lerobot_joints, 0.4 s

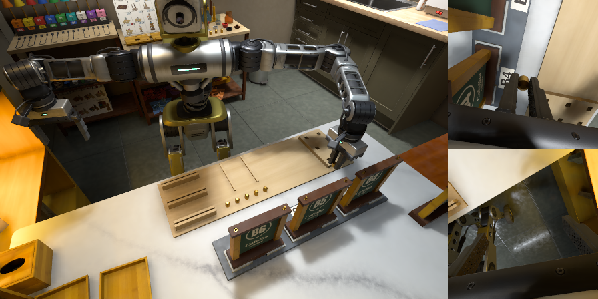R joints 108 103 -85 131 -78 109 -150, 249 -400 1032, 0 0 -100, 0 -100 0, 110. L joints 84 81 -88 98 -91 86 -58, 397 448 918, 0 -1 -100, -96 -26 0, 16. Torso joints 400. Base. Camera 854 4 1512, -70 10 -71, 16 99 -1
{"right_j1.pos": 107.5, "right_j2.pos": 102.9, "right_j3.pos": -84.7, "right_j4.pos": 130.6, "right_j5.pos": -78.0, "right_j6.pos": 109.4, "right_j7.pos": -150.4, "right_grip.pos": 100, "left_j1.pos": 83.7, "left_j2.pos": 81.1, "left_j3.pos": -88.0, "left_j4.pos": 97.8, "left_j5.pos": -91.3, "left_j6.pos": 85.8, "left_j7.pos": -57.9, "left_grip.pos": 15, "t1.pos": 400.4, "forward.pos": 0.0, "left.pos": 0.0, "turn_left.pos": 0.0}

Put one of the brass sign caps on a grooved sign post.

{"right_j1.pos": 107.5, "right_j2.pos": 102.9, "right_j3.pos": -84.7, "right_j4.pos": 130.6, "right_j5.pos": -78.0, "right_j6.pos": 109.4, "right_j7.pos": -150.4, "right_grip.pos": 100, "left_j1.pos": 88.7, "left_j2.pos": 77.6, "left_j3.pos": -83.0, "left_j4.pos": 77.1, "left_j5.pos": -91.5, "left_j6.pos": 95.5, "left_j7.pos": -75.4, "left_grip.pos": 0, "t1.pos": 400.4, "forward.pos": -0.1, "left.pos": 0.0, "turn_left.pos": 0.0}
